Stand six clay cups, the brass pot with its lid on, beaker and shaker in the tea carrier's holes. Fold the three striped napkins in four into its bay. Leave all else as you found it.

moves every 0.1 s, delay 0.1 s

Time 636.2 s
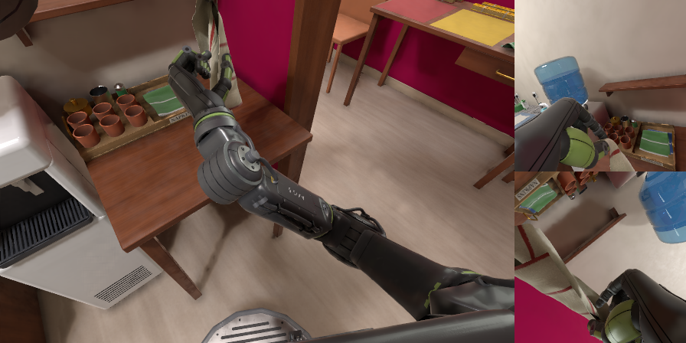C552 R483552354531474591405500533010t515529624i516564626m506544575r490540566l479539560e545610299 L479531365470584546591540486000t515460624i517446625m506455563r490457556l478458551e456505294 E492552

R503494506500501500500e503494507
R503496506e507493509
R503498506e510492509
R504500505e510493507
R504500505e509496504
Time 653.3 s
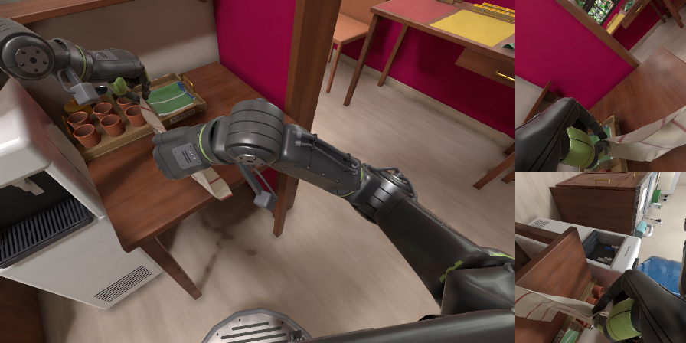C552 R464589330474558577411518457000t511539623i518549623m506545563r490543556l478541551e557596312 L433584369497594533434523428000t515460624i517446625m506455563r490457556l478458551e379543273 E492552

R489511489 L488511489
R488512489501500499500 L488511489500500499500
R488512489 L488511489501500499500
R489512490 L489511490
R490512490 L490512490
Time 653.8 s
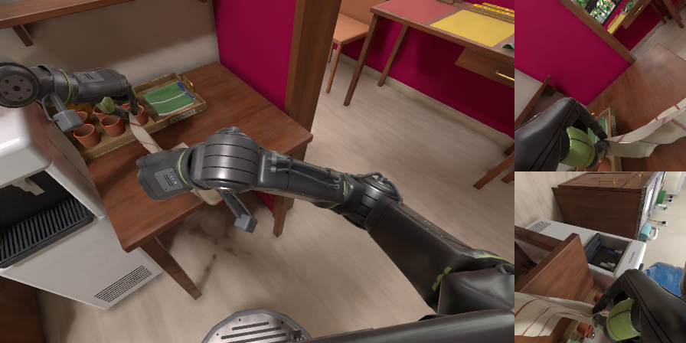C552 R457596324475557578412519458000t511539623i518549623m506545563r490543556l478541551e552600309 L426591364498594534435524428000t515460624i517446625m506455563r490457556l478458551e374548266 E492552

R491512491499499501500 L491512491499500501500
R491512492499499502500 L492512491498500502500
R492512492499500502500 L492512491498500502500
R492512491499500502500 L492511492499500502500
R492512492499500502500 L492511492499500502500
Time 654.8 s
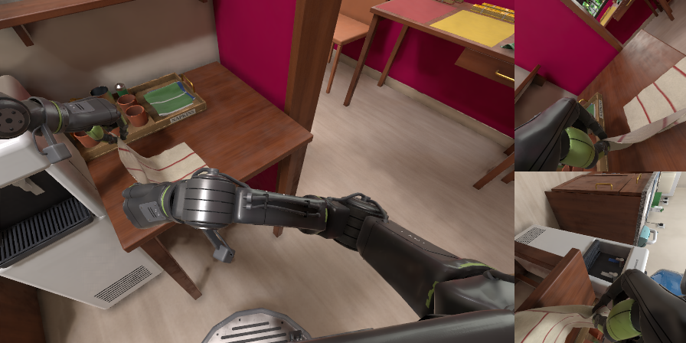C552 R449607318472559576411514457000t511539623i518549623m506545563r490543556l478541551e548607303 L418602358493595530434518427000t515460624i517446625m506455563r490457556l478458551e372551260 E492552

L501499499
R501499500
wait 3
R503500500499500502500 L503499500499500502500
R506501502498500504500 L506501502498500503500
R509502504496500506500 L509503505496500506500
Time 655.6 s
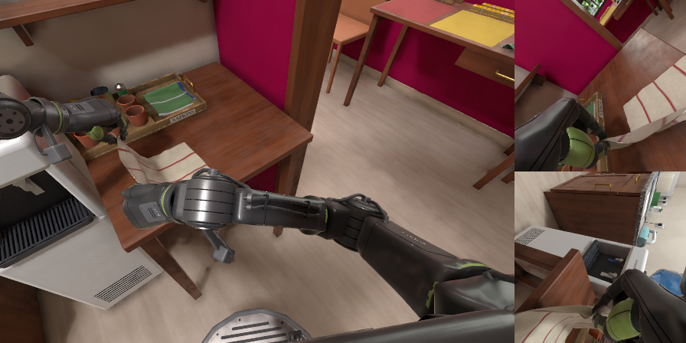C552 R449608318471559575411512457000t511539623i518549623m506545563r490543556l478541551e551608303 L418602358492595529433516427000t515460624i517446625m506455563r490457556l478458551e372551261 E492552

R511503506494500508500 L512504506494500508500
R513505507493500509500 L514505507493500509500e514490527
R513505508492500510500 L514506507492500510500
R513505508492500510500 L514506507492500510500
R513506508493500510500 L515507507492499510500
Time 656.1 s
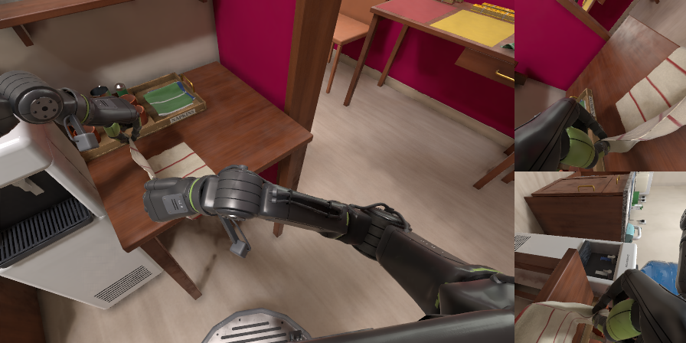C552 R454610321462563568410492456000t511539623i518549623m506545563r490543556l478541551e563611298 L424606361477596517432497426000t515460624i517446625m506455563r490457556l478458551e379546274 E492552

R513506507494500510500 L514508507493500510500
R512507507494500509500 L514508507493500510500
R512508507494500507500 L513509507493500509500
R512508506495500506500 L513510507493500509500
R512508506495500507500 L513511507493500509500
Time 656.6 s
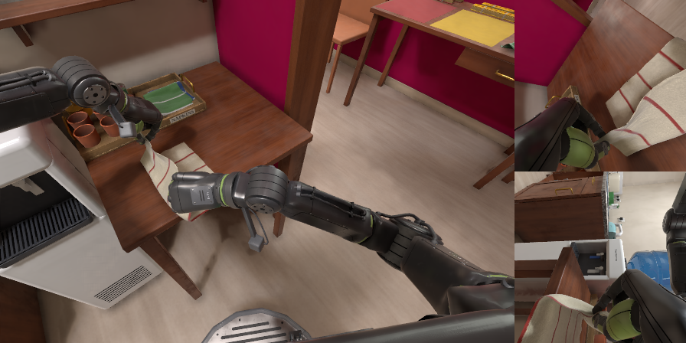C552 R460614325452564560413473459000t511539623i518549623m506545563r490543556l478541551e574612294 L429611365460592504435475428000t515460624i517446625m506455563r490457556l478458551e391545288 E492552

R511509506495500507500 L513510507494500509500
R510509506495499506500 L512510506494500508500
R510508505495499506500 L511510506494500507500
R509507505496500506500 L510510506495500507500
R508508505496500506500e512495499 L509510506496501507500
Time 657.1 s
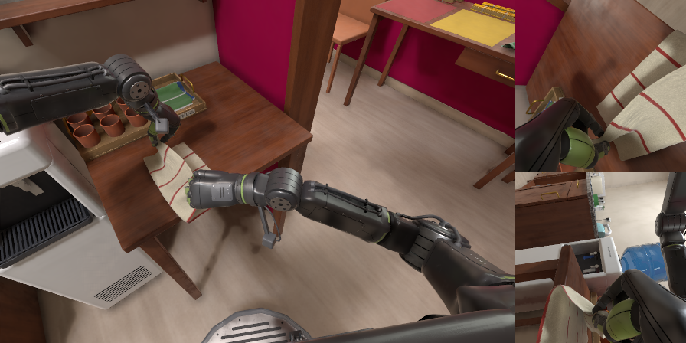C552 R465619329444563554417459461000t511539623i518549623m506545563r490543556l478541551e583609292 L435617369447585493441457432000t515460624i517446625m506455563r490457556l478458551e404547298 E492552

R508508505495500506500 L509509506496501506500
R508507506495500506500 L508508505496500505500
R506505504497500504500 L506506503497500504500
R504502502498500503500 L504504501498500503500
R501501500 L502501500
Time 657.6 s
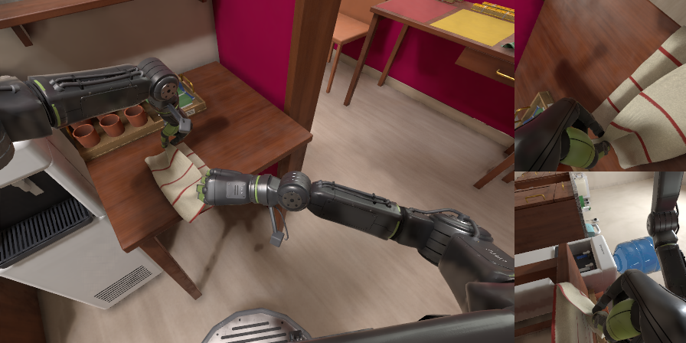C552 R468623331438561549422449465000t511539623i518549623m506545563r490543556l478541551e588605293 L438621371439578487445447436000t515460624i517446625m506455563r490457556l478458551e414550303 E492552

hold
hold
hold
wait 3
L499499500
hold
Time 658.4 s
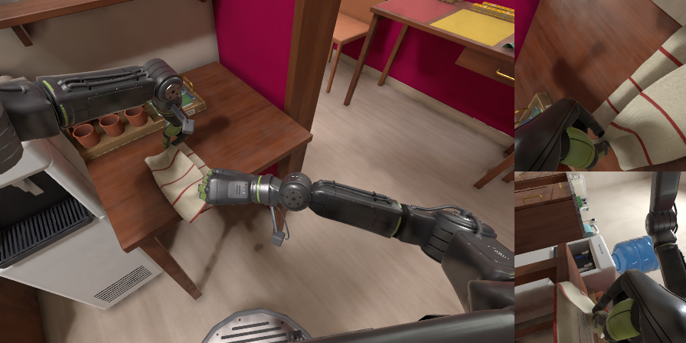C552 R469624332437561549422448465000t511539623i518549623m506545563r490543556l478541551e588605294 L439622372438578487445446436000t515460624i517446625m506455563r490457556l478458551e414550304 E492552

L500499499
hold
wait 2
R501499499 L501499500499500501500
R503500500499501501500 L503500501
R505500502498500503500 L505502502498500502500
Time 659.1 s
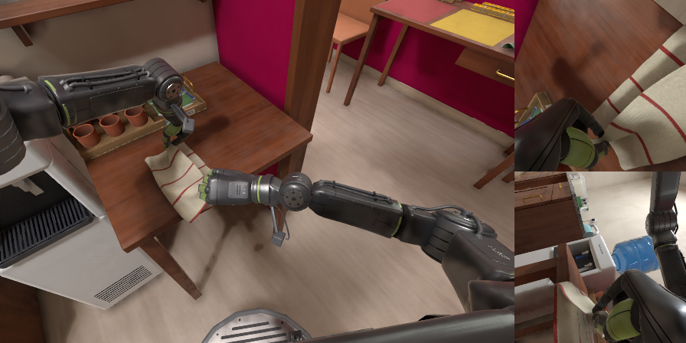C552 R469624332437561549422447466000t511539623i518549623m506545563r490543556l478541551e589604294 L439622372438577486446445436000t515460624i517446625m506455563r490457556l478458551e416550304 E492552

R506501503498500503500 L506503503498500503500
R507502506498501503500e503502495 L507504504497500504500
R507503504497500504500e500511488 L507504504497500504500
R506503504497500504500e497516484 L507505504497500504500
R505504503497500504500e495518482 L506506503497500504500
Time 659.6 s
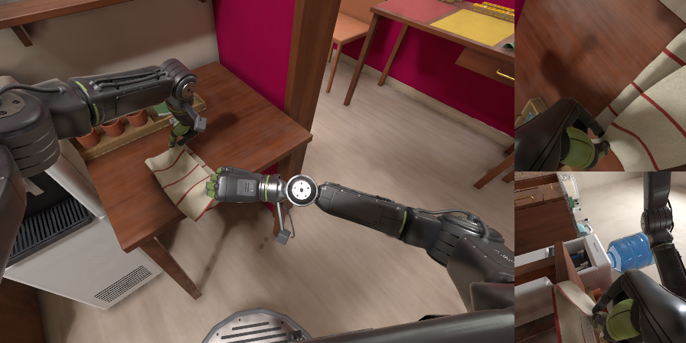C552 R472626334433559546426441469000t512539623i518549623m506545563r490543556l478541551e590607290 L442624375433572482450438439000t515460624i517446625m506455563r490457556l478458551e425553307 E492552

R505505503497500504500e494516483 L506506503497500504500
R505506502497500504500e494514485 L505506503497500504500
R503504501498500503500 L504504501498501503500
R502502501499500502500 L502502500499501502500
L500500499500500501500
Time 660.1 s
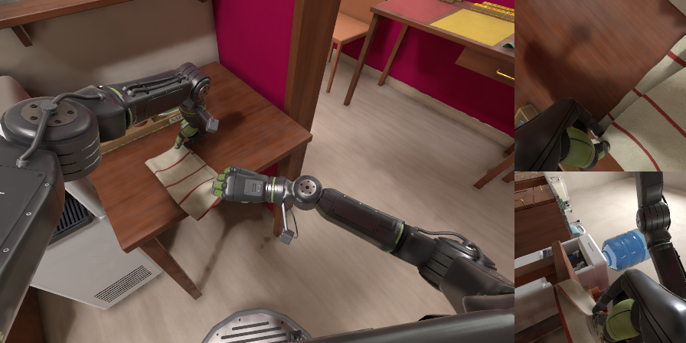C552 R474628336430557543430435471000t512539623i518549623m506545563r490543556l478541551e588613283 L445627376429567479454432443000t515460624i517446625m506455563r490457556l478458551e435558309 E492552

hold
hold
hold
Rt506521491i503484492m500500501r500500501l500500501 Lt502479491i503520491m500500501r500500501l501501501
Rt508534482i506472482 Lt505466481i507532480
R500499499t507531485i505475485m500500502r500499502 Lt504469484i505530483m500500502r500501502
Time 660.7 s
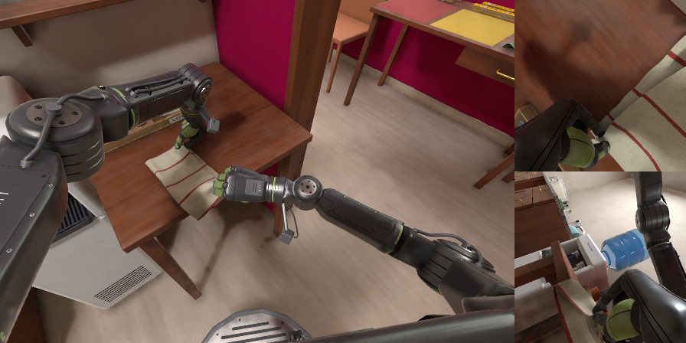C552 R474628336430557543430435471000t511541623i517549623m506545563r490543557l478541552e588613283 L445627376428567479454432443000t515460624i517446625m506455564r490457557l478459552e435558309 E492552

Rt506517493i502487494m500498504r500498504l501499504 L500498499t502482492i503517492m500502503r500500503l501501504
R501498499t504499500i499505501m500499508l501497505 L500498500t501500499i500500499m500503506r500501505
Rt504492502i497511502m500500506r500499507l500499504 L500497500t500506501i499494501m500501505r500502507l501502506
R503497500499500500500t505487502i495517502m500500506r500499505 L502496501t501510501i499490501m500500504l500501504
R507496501t505487502i495514501r500500504l500500502 L505494504t500510501m500500502l500501503
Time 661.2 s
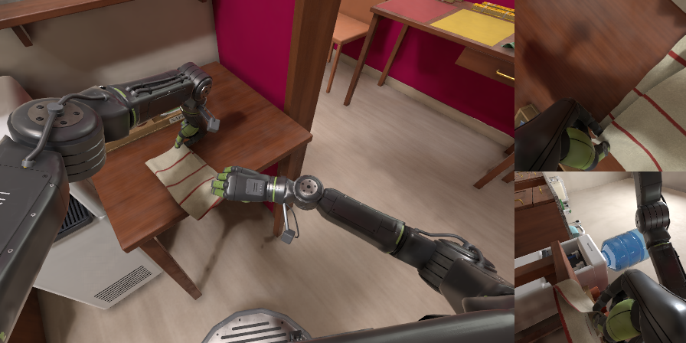C552 R475628336430557543430435472001t514535624i517558625m506544572r490540564l478540557e588613283 L445627377428567479454432443001t515465624i516441625m506457570r490459564l479461558e437558309 E492552

R512494501500501501500t501493501i498507501m500500502r500500502 L507492506i499494500m500500502r500500502
R516494499499502503500t500498500m500500501l500500502 L508490508m500500502l500500501
R517494496498504506500t499499500l501500502 L509488508t500502500i500498500m500500502r500500501
R516494494497506509500 L508487507m500499502
R514495492497507511500i500501500 L505487504501500500500t500502500i500498500
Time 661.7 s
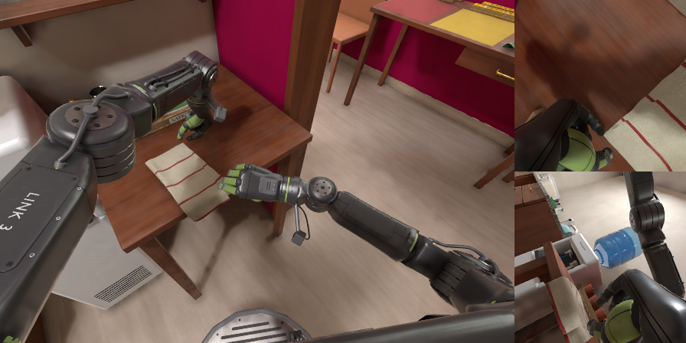C552 R483625335428552545434428478012t515528625i515566626m506544574r490540566l479539560e592615274 L449622381429567479454432443011t515472624i515435625m507457574r490460566l478461560e449559309 E492552

R512497491497508512500t500499500 L503487501502499499500e499498499
R508498491497508511500t500499500 L500486498504498498500t500502500i500498500e475494501
R505499492497508510500 L497485495507496497500e458492500
R502500493497507509500t500499500 L495484492510495497500e451491497
R500501494497506508500 L494484490513494496500e450488494
